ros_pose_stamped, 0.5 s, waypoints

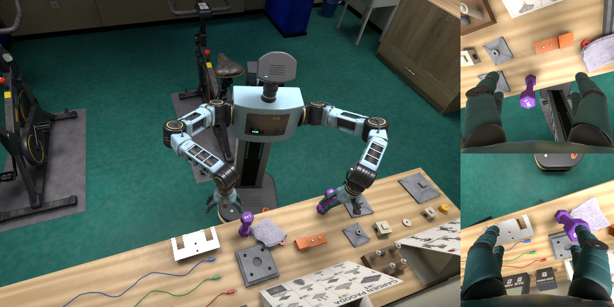R 510 -197 224, 0 0 -100, 0 100 0, 112, tips 19 -66 131, 19 66 131, -19 66 131, -19 -66 131. L 518 261 245, 0 0 -100, 0 -100 0, 112, tips 19 66 131, 19 -66 131, -19 -66 131, -19 66 131. Base. Camera 1020 -224 1206, -62 4 -78, 2 100 4
right_pose: {position: {x: 0.5097, y: -0.1966, z: 0.2238}, orientation: {x: 0.000, y: -1.000, z: 0.001, w: 0.002}}
right_gripper: {position: 0.1117}
right_thumb: {thumb_x: 0.0186, thumb_y: -0.0658, thumb_z: 0.1312}
right_index: {index_x: 0.0186, index_y: 0.0657, index_z: 0.1312}
right_middle: {middle_x: -0.0186, middle_y: 0.0657, middle_z: 0.1312}
right_ring: {ring_x: -0.0186, ring_y: -0.0657, ring_z: 0.1312}
left_pose: {position: {x: 0.5181, y: 0.2612, z: 0.2447}, orientation: {x: 1.000, y: 0.000, z: -0.002, w: 0.001}}
left_gripper: {position: 0.1117}
left_thumb: {thumb_x: 0.0186, thumb_y: 0.0661, thumb_z: 0.1310}
left_index: {index_x: 0.0186, index_y: -0.0661, index_z: 0.1310}
left_middle: {middle_x: -0.0186, middle_y: -0.0661, middle_z: 0.1310}
left_ring: {ring_x: -0.0186, ring_y: 0.0661, ring_z: 0.1310}
base: {forward: 0.0000, left: 0.0000, turn_left: 0.000}

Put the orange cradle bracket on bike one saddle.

right_pose: {position: {x: 0.5081, y: -0.1984, z: 0.2246}, orientation: {x: 0.000, y: -1.000, z: 0.001, w: 0.002}}
left_pose: {position: {x: 0.5164, y: 0.2594, z: 0.2463}, orientation: {x: 1.000, y: 0.000, z: -0.001, w: 0.001}}
base: {forward: 0.0354, left: 0.0471, turn_left: -0.121}
